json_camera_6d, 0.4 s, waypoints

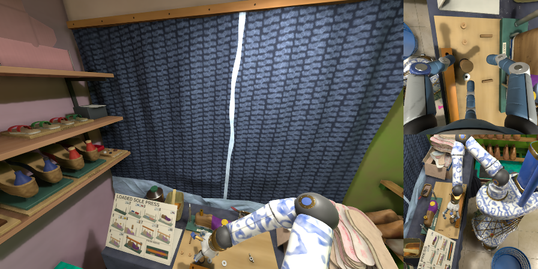R 2 576 676, -35 71 61, 69 -25 68, 67, tips 0 -41 147, 36 21 146, -36 21 147. Base. Head -13 21. Camera 1633, 0 -93 -36
{"arm": {"position": [0.002, 0.576, 0.676], "rotation": [-0.640, -0.657, 0.399, 0.685, -0.252, 0.684], "gripper": 0.067, "thumb": [0.000, -0.041, 0.147], "index": [0.036, 0.021, 0.146], "middle": [-0.036, 0.021, 0.147]}, "base": [0.000, 0.000, 0.000], "head": [-0.225, 0.370]}

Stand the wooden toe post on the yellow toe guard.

{"arm": {"position": [0.002, 0.605, 0.688], "rotation": [-0.641, -0.656, 0.397, 0.685, -0.256, 0.683], "gripper": 0.035, "thumb": [0.000, -0.023, 0.147], "index": [0.021, 0.012, 0.146], "middle": [-0.021, 0.012, 0.147]}, "base": [-0.001, 0.000, 0.000], "head": [-0.225, 0.370]}
